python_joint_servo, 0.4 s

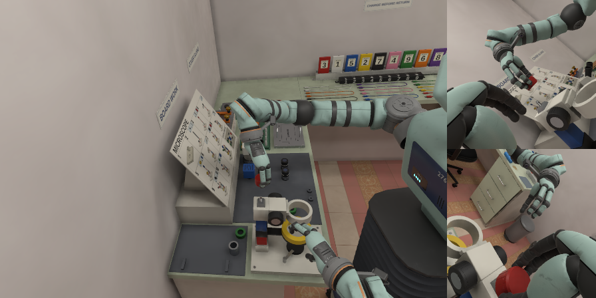R joints 90 38 -38 69 142 -117 -6, 550 -65 1112, 2 -1 -100, -14 99 -1, 28, tips 13 18 104, 18 58 105, 3 59 105. L joints 41 62 -16 118 115 -48 -12, 486 127 1071, 27 -58 -77, -31 70 -64, 54, tips 12 -6 105, 17 -73 105, 3 -73 105. Torso joints 221. Base. Camera 623 505 1681, 3 -79 -62, -99 5 -12
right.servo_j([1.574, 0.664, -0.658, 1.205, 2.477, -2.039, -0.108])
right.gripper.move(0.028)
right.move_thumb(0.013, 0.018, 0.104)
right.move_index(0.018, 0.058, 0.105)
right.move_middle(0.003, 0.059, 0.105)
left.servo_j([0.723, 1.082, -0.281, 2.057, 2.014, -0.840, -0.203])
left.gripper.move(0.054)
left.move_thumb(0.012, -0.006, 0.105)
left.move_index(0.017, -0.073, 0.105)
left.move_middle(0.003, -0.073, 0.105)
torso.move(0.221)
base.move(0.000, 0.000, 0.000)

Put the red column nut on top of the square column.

right.servo_j([1.575, 0.569, -0.664, 1.128, 2.401, -2.000, -0.175])
right.gripper.move(0.013)
right.move_thumb(0.015, 0.034, 0.100)
right.move_index(0.017, 0.050, 0.103)
right.move_middle(0.003, 0.054, 0.104)
left.servo_j([0.723, 1.082, -0.281, 2.058, 2.013, -0.839, -0.202])
left.move_thumb(0.013, -0.006, 0.105)
left.move_middle(0.003, -0.072, 0.105)
